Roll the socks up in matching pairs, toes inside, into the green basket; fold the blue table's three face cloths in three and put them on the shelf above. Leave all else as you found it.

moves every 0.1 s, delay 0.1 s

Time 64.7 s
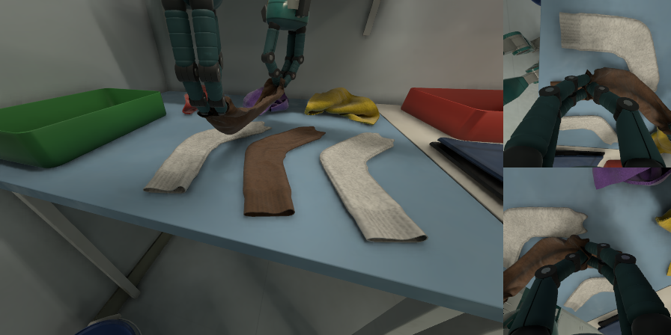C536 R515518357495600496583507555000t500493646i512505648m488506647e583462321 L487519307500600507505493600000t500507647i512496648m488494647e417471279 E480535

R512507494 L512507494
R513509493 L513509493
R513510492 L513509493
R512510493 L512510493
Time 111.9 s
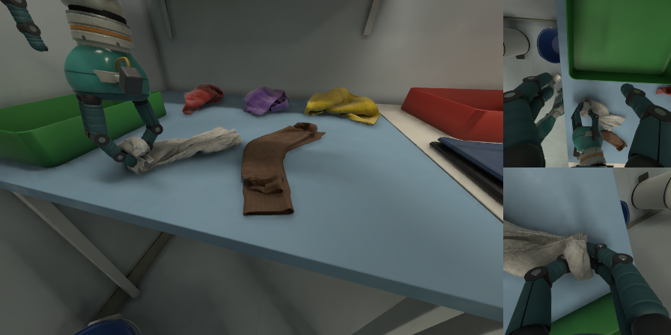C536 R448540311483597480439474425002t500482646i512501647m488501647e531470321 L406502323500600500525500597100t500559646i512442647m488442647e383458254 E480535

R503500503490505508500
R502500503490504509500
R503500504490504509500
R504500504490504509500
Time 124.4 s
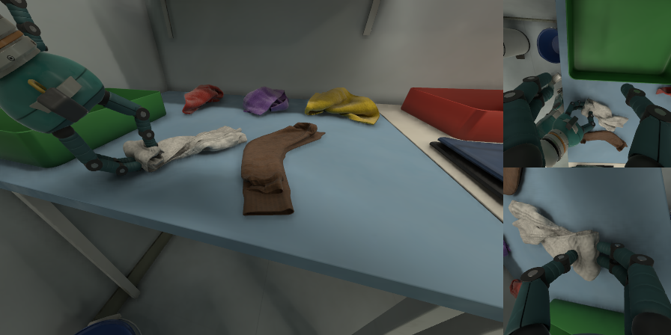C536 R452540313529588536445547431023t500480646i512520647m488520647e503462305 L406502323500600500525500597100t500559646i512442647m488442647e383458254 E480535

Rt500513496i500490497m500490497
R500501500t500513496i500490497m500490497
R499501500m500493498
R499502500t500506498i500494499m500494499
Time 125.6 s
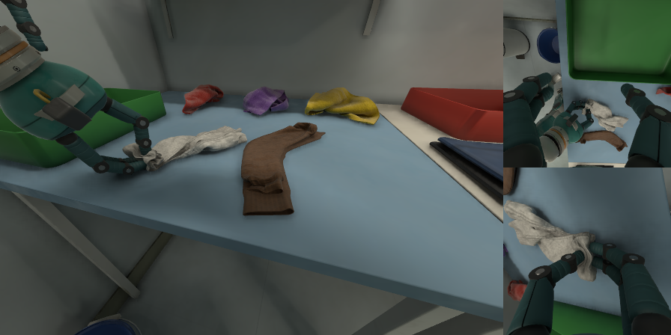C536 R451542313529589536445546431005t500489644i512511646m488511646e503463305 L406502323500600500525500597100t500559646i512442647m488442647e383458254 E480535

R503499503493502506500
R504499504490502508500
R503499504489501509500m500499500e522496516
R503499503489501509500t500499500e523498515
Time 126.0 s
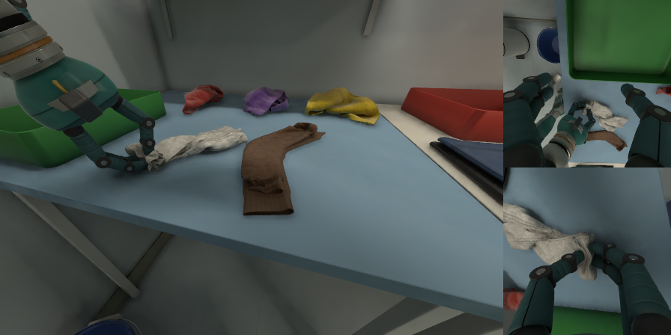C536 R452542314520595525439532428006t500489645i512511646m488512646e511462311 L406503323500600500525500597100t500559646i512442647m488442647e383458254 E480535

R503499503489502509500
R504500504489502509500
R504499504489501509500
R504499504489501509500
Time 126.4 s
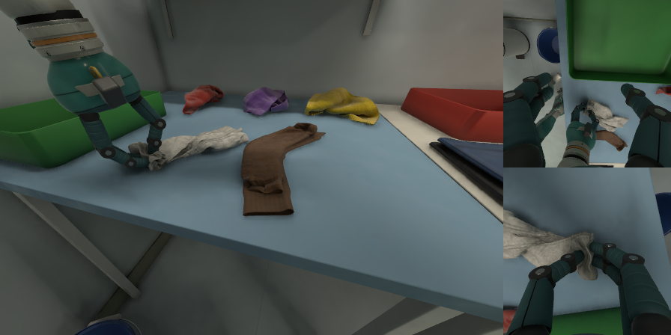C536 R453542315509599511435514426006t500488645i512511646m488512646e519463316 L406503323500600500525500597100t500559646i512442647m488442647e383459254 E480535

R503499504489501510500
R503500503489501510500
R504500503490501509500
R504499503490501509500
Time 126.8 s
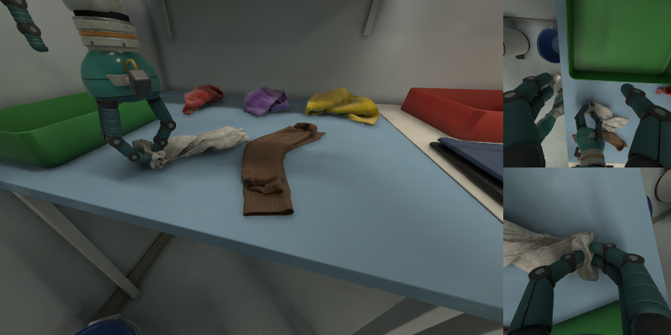C536 R454541316493599492433489426006t500488645i512511646m488512646e532468322 L406503323500600500525500597100t500559646i512442647m488442647e383458254 E480535

R503499504490501510500
R504500504489501510500
R504500503489502510500
R503500503490502510500
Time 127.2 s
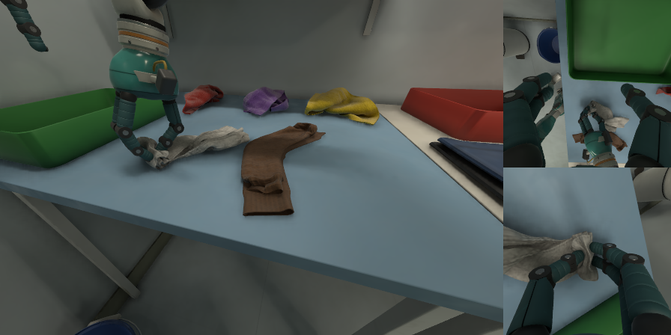C536 R455541317480596479435471430006t500488645i512511646m488512646e540472323 L406503323500600500525500597100t500559646i512442647m488442647e383458254 E480535

R503500503490502510500
R504500503490502509500
R504500503490501510500
R503500503489501510500
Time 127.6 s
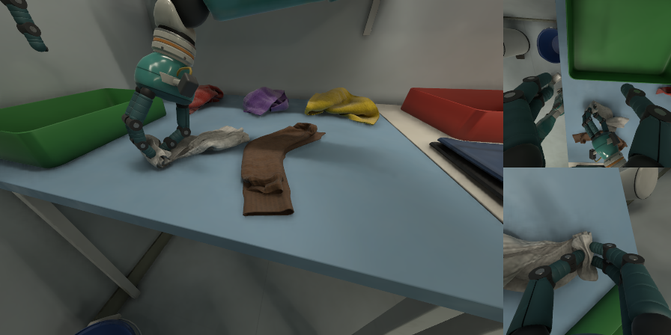C536 R457540318464586464439450439006t500488645i512511646m488512646e551480324 L406503323500600500525500597100t500559646i512442647m488442647e383458254 E480535

R503500503489501510500
R503500503490501510500
R503500503490501510500
R503500503490501510500
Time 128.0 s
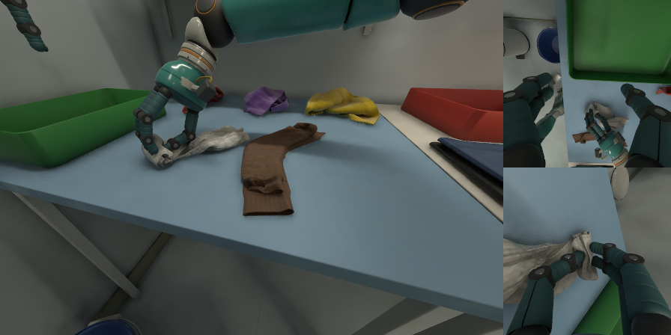C536 R458540319453575454446434448006t500488645i512511646m488512646e555486323 L406503323500600500525500597100t500559646i512442647m488442647e383458254 E480535

R503501502491501510500
R503501501492501509500
R502500501494501507500
R501500501496500504500
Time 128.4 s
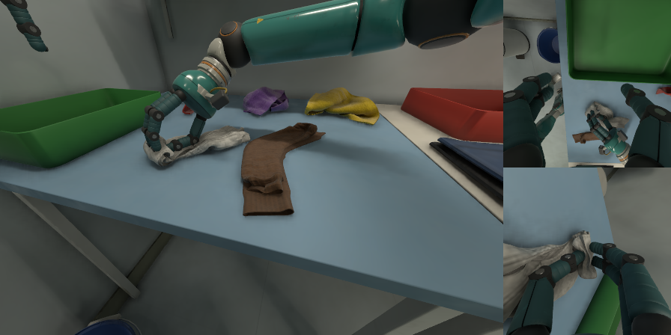C536 R459540320441559445457419460006t500488645i512511646m488511646e560495320 L406503323500600500525500597100t500559646i512442647m488442647e383458254 E480535

hold
hold
hold
hold
R501498501503500497500i500501500m500501500
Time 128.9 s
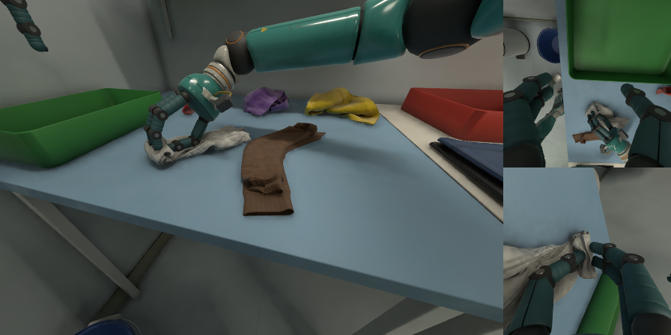C536 R459540320440556443459417462006t500488645i512511646m488511646e560495320 L406503323500600500525500597100t500559646i512442647m488442647e383458254 E480535

R502497502507500493500t500494501i500506501m500505501
R503496503509500491500t500484501i500515501m500515501
R503497503509500490500t500479500i500520500m500520500
R503498503509500491500t500483500i500517500m500517500
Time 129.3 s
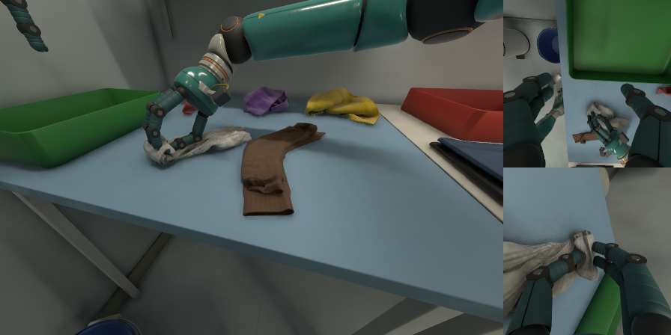C536 R460539321445566448452424455018t500482646i512517647m488517647e559490321 L406503323500600500525500597100t500559646i512442647m488442647e383458254 E480535

R504498504509500491500i500510499m500510499
R504499504508500491500t500493500
R504500504508500491500
R504499503508500491500t500495500i500501500m500501500
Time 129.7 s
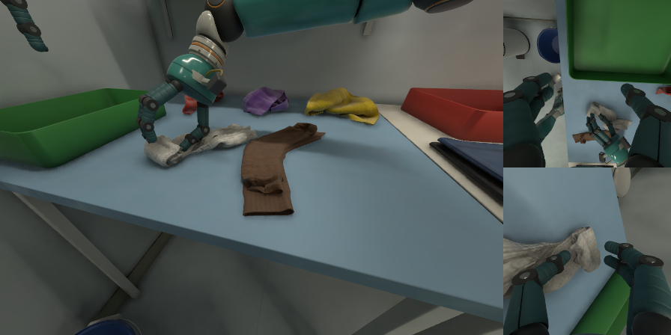C536 R461538323455579458443438446049t500467645i512533647m488533647e558482323 L406503323500600500525500597100t500559646i512442647m488442647e383458254 E480535

R504498503509500491500
R503499503509500491500
R503499504509500491500t500500501
R503499504509500490500t500502500
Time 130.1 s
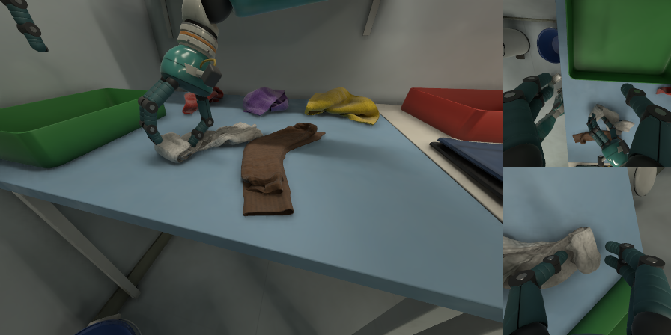C536 R464538324468590470435456438054t500462645i512534647m488534646e554474325 L406503323500600500525500597100t500559646i512442647m488442647e383458254 E480535

R504500504509500490500
R503501503509500490500t500502500
R502501502509500491500
R501500501508500491500
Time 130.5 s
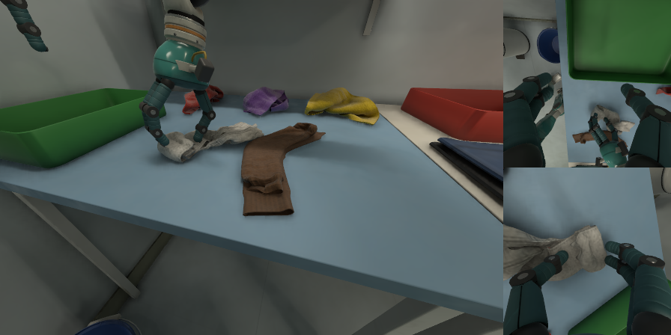C536 R465538326482597483430475434052t500464646i512534647m488534647e548469325 L406503323500600500525500597100t500559646i512442647m488442647e383458254 E480535

R501500501508500491500
R500500500509500491500
R500501500509500491500
R500501500508500491500
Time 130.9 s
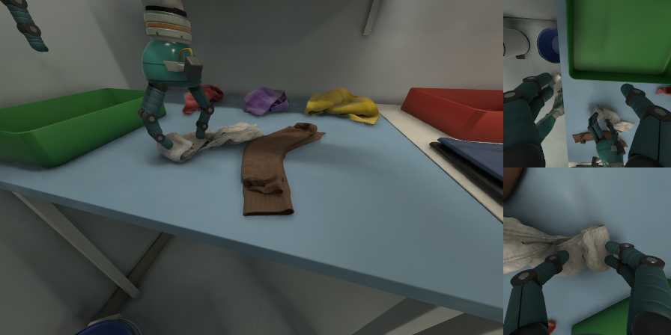C536 R466538327495600496427493432052t500465646i512534647m488534647e541464324 L406503323500600500525500597100t500559646i512442647m488442647e383458254 E480535

R500501500507500492500
R499501499507500492500
R499501499507500492500
R499499500505500495500
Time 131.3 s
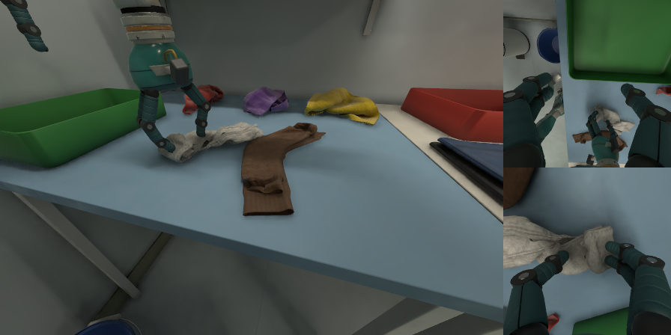C536 R466539327506600505427508432052t500465646i512534647m488534647e535463322 L406503323500600500525500597100t500559646i512442647m488442647e383458254 E480535

R499496500
R500492499
R499490498
R498489498
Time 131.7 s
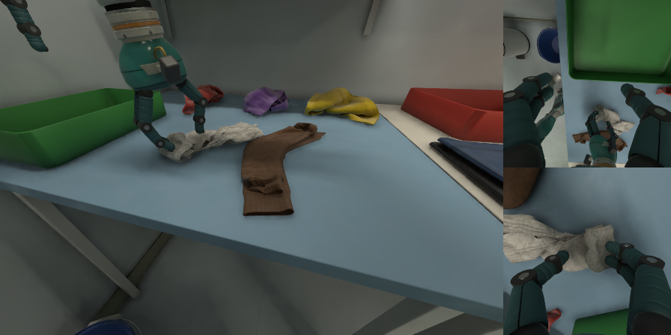C536 R466537327510599510428514432052t500465646i512534647m488534647e532461321 L407503323500600500525500597100t500559646i512442647m488442647e383458254 E480535

R497489497
R496490496
R495491495
R494493495
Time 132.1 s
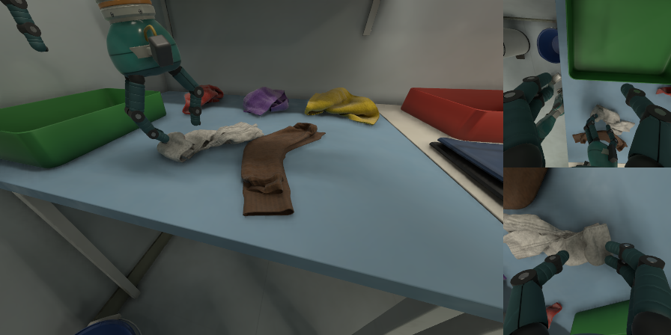C536 R465532325510599510428514432052t500465646i512534647m488534647e531458321 L406503323500600500525500597100t500559646i512442647m488442647e383458254 E480535

R494494495
R495496496
R497497497
hold
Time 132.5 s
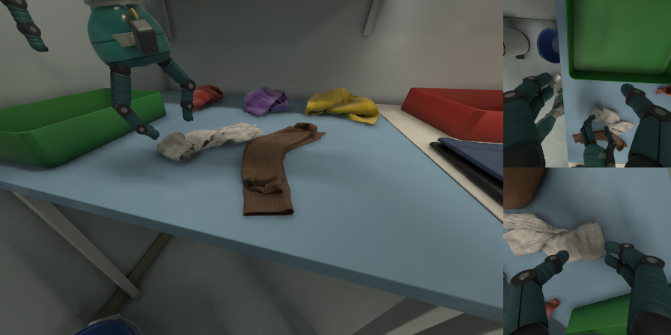C536 R462530323510599509428514432052t500465646i512534647m488534647e529457320 L406503323500600500525500597100t500559646i512442647m488442647e383458254 E480535

hold
hold
R500502499500498500500t500505500i500495500m500495500
R499504498499495501500
R499507497499493501500t500505500i500495500m500495500
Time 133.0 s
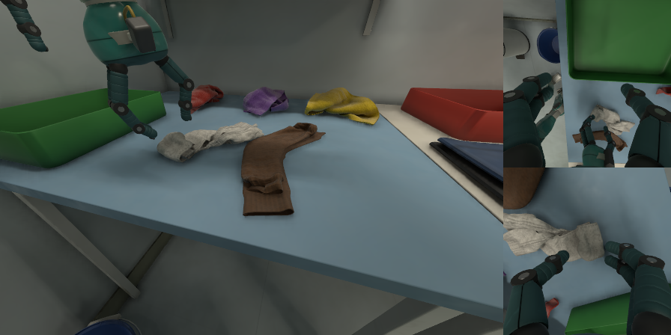C536 R462530323510599510429514431050t500466646i512533647m488533647e529457320 L406503323500600500525500597100t500559646i512442647m488442647e383458254 E480535

R499508497499491501500i500499500m500499500
R499509497499492501500t500507498i500495499m500495499
R499510498498494501500t500503500i500498500m500498500
R500510499t500506498i500495499m500495499
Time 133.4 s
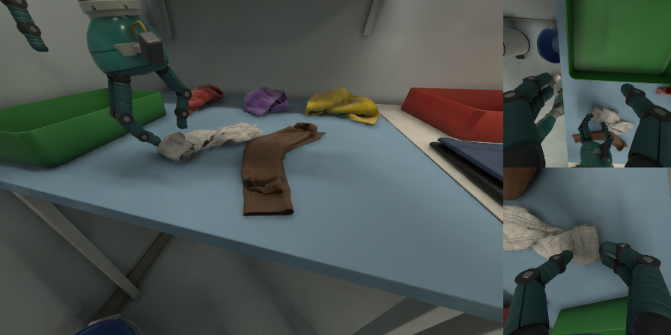C536 R462534321507599509438511423037t500473645i512527646m488527646e530460321 L406503323500600500525500597100t500559646i512442647m488442647e383458254 E480535

R500510500499499501500t500498501i500500501m500500501
R500510500
R500510500499500501500
R500510500i500501500m500501500
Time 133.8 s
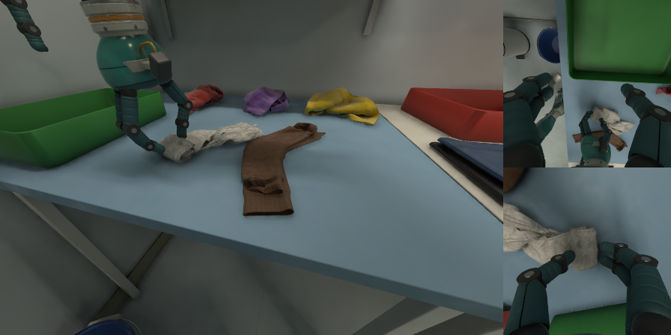C536 R461538321506600507439509421037t500473646i512527647m488527647e530463321 L406503323500600500525500597100t500559646i512442647m488442647e383458254 E480535

R500510501
R500510500
R500509500
R501506500
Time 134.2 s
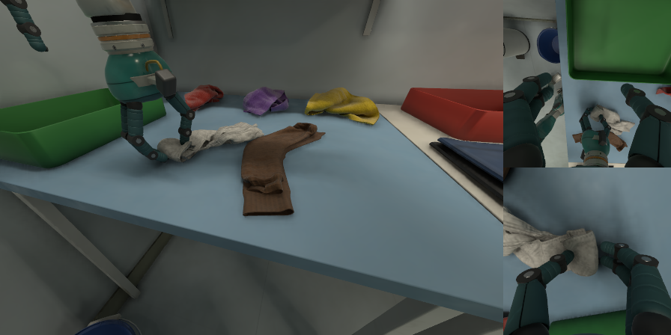C536 R461542321505600507439509421038t500472646i512527647m488527647e530465321 L406503323500600500525500597100t500559646i512442647m488442647e383458254 E480535

R501504500
Rt500499500
R500503500
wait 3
R501503502502500499500t500508500i500492500m500491500
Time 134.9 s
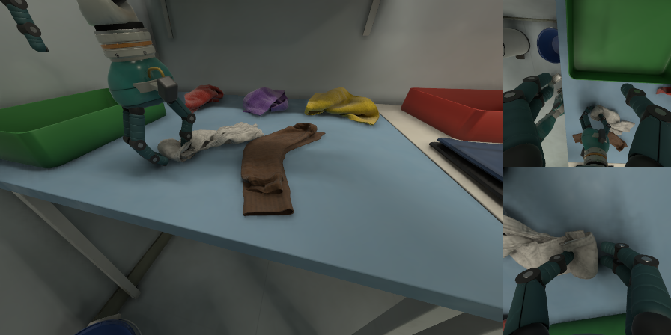C536 R461543322505600507439509421038t500472645i512527647m488527647e530466321 L406503323500600500525500597100t500559646i512442647m488442647e383459254 E480535

R502502503503500497500t500511500i500488500m500488500
R503502503503500497500t500511500i500488500m500488500
R503502502t500505500i500496500m500496500
R503502502t500505499i500496499m500495499
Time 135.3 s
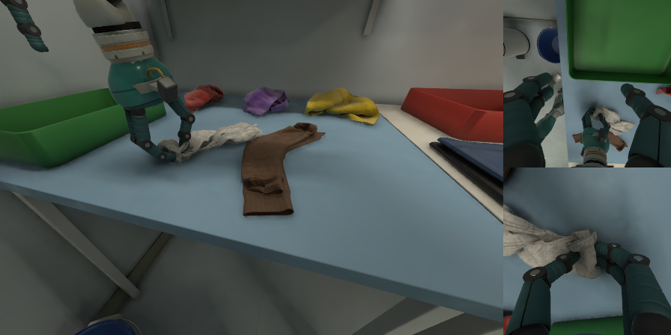C536 R462543323508599511439514422017t500482645i512516647m488516647e529465320 L406503323500600500525500597100t500559646i512442647m488442647e383459254 E480535

R503502502499500501500t500510496i500493497m500492497
R503501503498500501500t500512495i500490496m500490496
R502500503497500502500i500492497
R502500503496500503500t500508497m500493498
